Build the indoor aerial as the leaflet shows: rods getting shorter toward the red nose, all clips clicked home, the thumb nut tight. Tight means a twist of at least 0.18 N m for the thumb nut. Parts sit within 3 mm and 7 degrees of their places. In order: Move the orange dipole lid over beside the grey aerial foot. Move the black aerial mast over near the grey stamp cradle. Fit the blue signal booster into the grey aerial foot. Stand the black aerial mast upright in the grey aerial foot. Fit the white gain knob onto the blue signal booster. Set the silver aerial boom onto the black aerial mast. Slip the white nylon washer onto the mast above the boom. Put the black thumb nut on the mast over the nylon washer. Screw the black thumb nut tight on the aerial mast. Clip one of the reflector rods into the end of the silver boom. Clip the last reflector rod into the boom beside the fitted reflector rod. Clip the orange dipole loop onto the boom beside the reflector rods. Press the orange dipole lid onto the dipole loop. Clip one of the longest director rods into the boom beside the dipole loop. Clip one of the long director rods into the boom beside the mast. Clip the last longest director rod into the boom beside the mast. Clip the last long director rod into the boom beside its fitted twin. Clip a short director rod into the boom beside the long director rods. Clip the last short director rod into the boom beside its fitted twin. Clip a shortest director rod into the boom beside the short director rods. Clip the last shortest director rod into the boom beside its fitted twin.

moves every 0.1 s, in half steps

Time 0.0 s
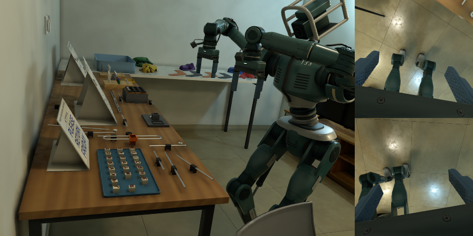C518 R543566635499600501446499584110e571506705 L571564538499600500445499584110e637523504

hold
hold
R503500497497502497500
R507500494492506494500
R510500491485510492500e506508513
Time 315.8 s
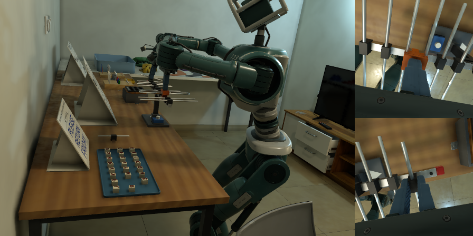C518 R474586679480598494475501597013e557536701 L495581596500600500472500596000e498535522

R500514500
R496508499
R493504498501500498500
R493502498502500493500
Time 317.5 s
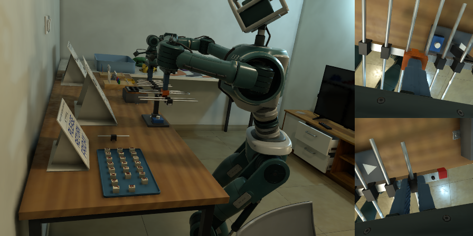C518 R473589679500600500475500597013e545535695 L495581597499600501472499596000e498535522

R500530500 L500514500
R500534500
hold
R500532500
R500524500 L500512500
R500516500 L500508500
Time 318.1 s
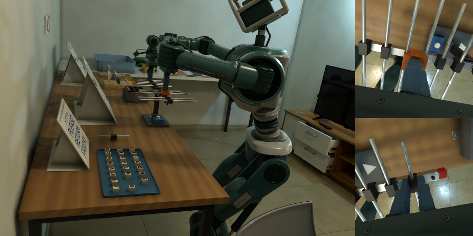C518 R473589679500600500475500597013e545535695 L495581597499600501472499596000e498535522

R500508500 L500506500
R500504500 L500504500
R500502500 L500502500
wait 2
R500502500500500500510
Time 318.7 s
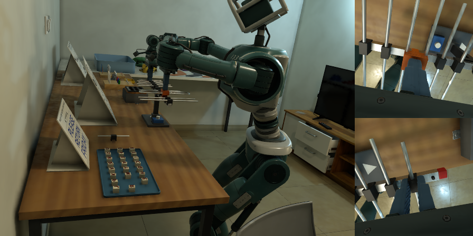C518 R473589679500600500475500597013e545535695 L495581596500600500472500596000e498535522

R500502500500500500508
hold
hold
hold
hold
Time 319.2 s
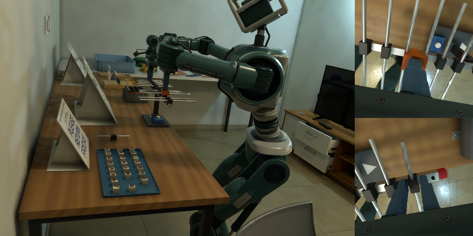C518 R473589679500600500475500597021e545535695 L495581596500600500472500596000e498535522

R500482500 L500486494
R500462492 L501472483
R497456461e488476489 L505478453
R494468429e478478481 L508500421
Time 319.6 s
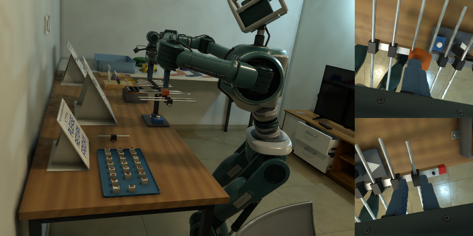C518 R473584676500600499475501597021e544533694 L496577592500600500472500596000e498533518

R492480409e470482475 L509516402
R492488409500498500500e467488474 L510520399
R495492426e472490477 L511522401
R497496447 L511522401
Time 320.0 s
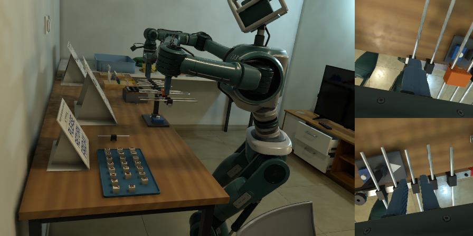C518 R471580658500600500474500597021e538529689 L498581571500600501472499596000e499536497

R498498473 L511524401
L511522401498500501500
R500502500 L511522403e546508407
L510520407
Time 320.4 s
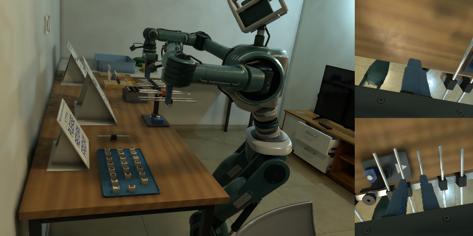C518 R471580655500600500474500597021e537529688 L500586551500600500472500596000e507540476

L510516426
L506512448
L503506474
hold
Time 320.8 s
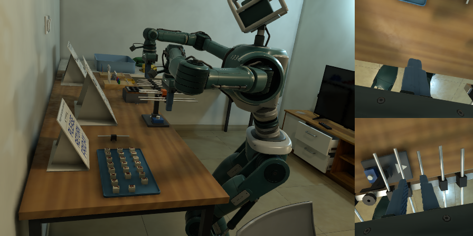C518 R471580655500600500474500597021e537529688 L501588539500600500472500596000e515542465

L499500498
hold
B501500500
B509503500
B523508500
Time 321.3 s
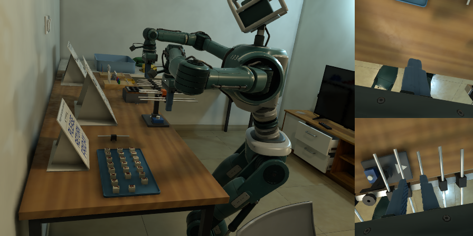C518 R470580655500600500474500597021e536529688 L501588539500600500472500596000e513542465

B534512500
B536512500
B526508500
B511503500
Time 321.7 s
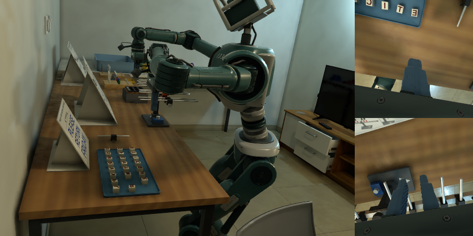C518 R455580651500600500474500597021e522529684 L486589535500600500472500596000e500542462

hold
hold
hold
hold
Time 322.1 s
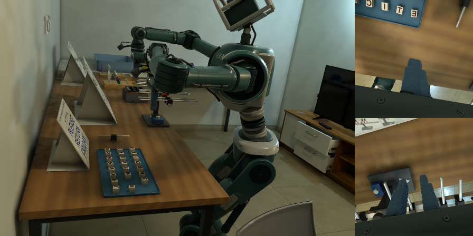C518 R456580652500600500474500597021e522529684 L487588535500600500472500596000e500542462

hold
R500508479500500500511
R497516453
R493526425
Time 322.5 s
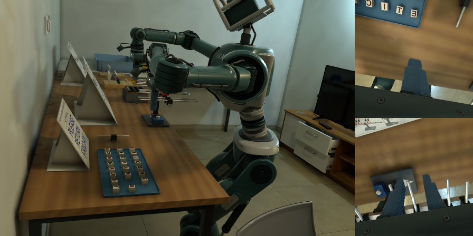C518 R455582647500600500474500597032e520530683 L487588536500600500472500596000e500542462

R491532407500498500500
R493538398e452504451
R492536396e453504447
R492536396e454506443
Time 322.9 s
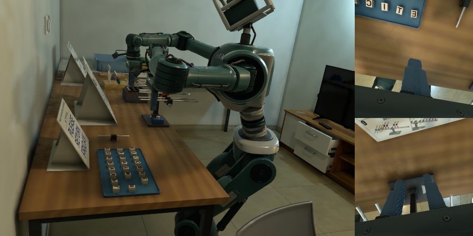C518 R453589627501600500473500596032e511531673 L486588535500600500472500596000e500542462

R491536396499498502500e455510438
R491538396
R493538398
R492536396
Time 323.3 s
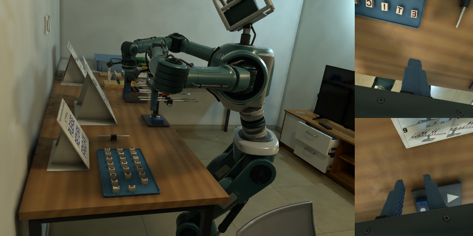C518 R451597605500600500472500596032e501534659 L486588535500600500472500596000e500542462

R491536396500498500500e466516418
R491536396e470516413
R492534396e475518409
R492536396
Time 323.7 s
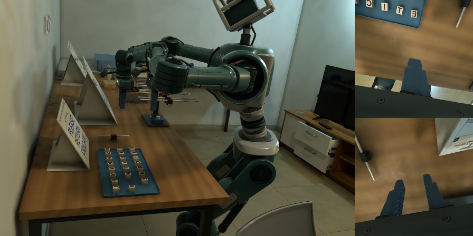C518 R449604583501600500472500596032e494538641 L487589535500600500472500596000e500542462

R491536396
R493536398499498502500
R492534402
R493526421
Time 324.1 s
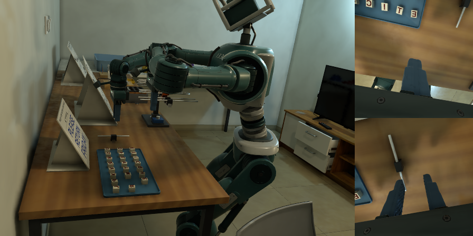C518 R447612562500600500471500596032e493545620 L486588535500600500472500596000e500542462

R496518443
R498510471
hold
R498500501
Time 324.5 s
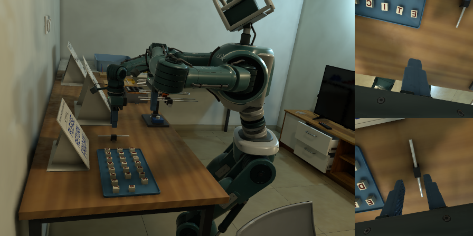C518 R447614554500600500471500596032e494548611 L486588535500600500472500596000e500542462

hold
hold
R502510506500502500500
R503524512500506500500e499502511
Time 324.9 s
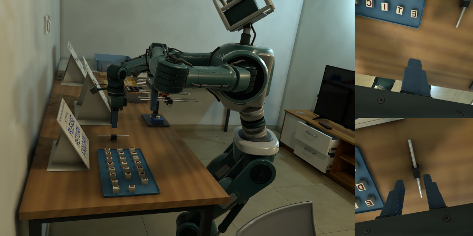C518 R447616555500600500472500596032e494548611 L487588535500600500472500596000e500542462

R503540510
R501548504
R502546499
R500534500
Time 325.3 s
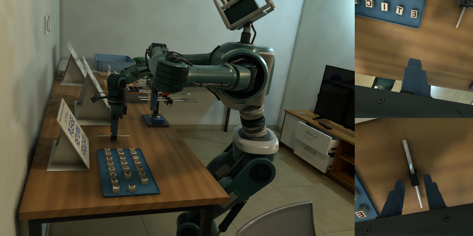C518 R447625556500600500474500596032e494552611 L486589535500600500472500596000e500541462

R500524500
R500516500
R500508500
R500504500
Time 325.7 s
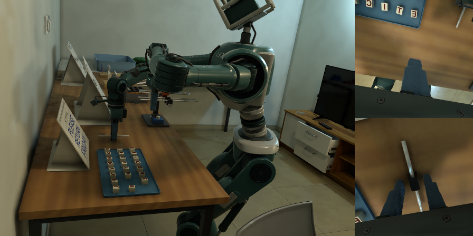C518 R447628556500600500474500596032e495554611 L486588535500600500472500596000e500541462

hold
hold
R500500500500500500468
hold
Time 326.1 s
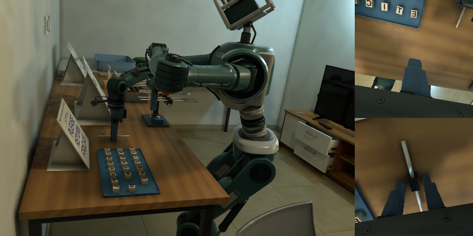C518 R447628556500600500474500596030e495554611 L486588535500600500472500596000e500541462

hold
hold
hold
hold
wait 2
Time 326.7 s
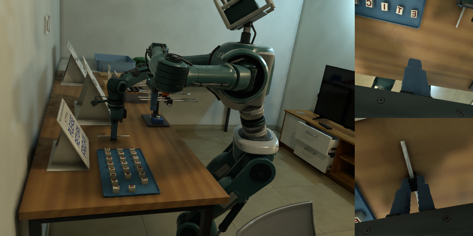C518 R447628556500600500473500596013e495554611 L486588535500600500472500596000e500541462

R501476502
R501448504
R501418510
R504400520
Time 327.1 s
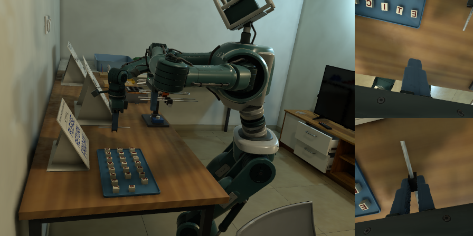C518 R447616558499600500473500596013e493549614 L486589535500600500472500596000e500541462

R503390526500502500500e496430543
R505390530
R506392534
R508398541501500502500 L499498504
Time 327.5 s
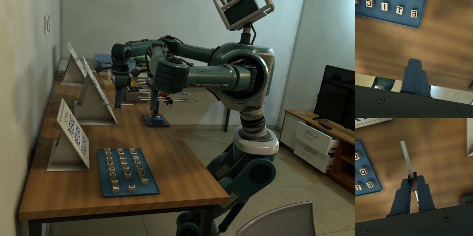C518 R449592564499600499474500597013e493536623 L487588535500600500472500596000e500541462

R511416566 L502496520
R515438587499500502500e515456594 L506490542
R518462603499500502500 L508484571
R519476609499500504500 L511478593500502500500
